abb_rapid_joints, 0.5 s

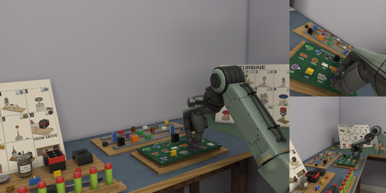R joints 34 -1 135 -2 -91 3, 460 -240 804, 9 -4 -100, 78 -61 9, 0, tips 19 43 148, 22 70 150, 8 54 76, -13 51 67. Torso joints 505. Base. Camera 130 513 1104, 56 -81 -18, -83 -56 -4
MoveAbsJ [34.0,-0.9,134.8,-1.9,-91.4,3.5], vmax, fine, tool0;
g_MoveTo 0.0;
Set_thumb [19.1,43.2,148.2];
Set_index [21.6,69.8,149.6];
Set_middle [8.3,53.8,76.1];
Set_ring [-13.4,51.4,67.1];
Set_torso [504.8];
Set_base [0.0,0.0,0.0];

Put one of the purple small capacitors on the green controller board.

MoveAbsJ [34.2,-1.3,134.3,-1.4,-90.5,3.1], vmax, fine, tool0;
Set_thumb [20.5,54.5,145.1];
Set_index [23.1,59.1,146.2];
Set_middle [8.2,52.9,76.6];
Set_ring [-13.3,50.5,67.7];
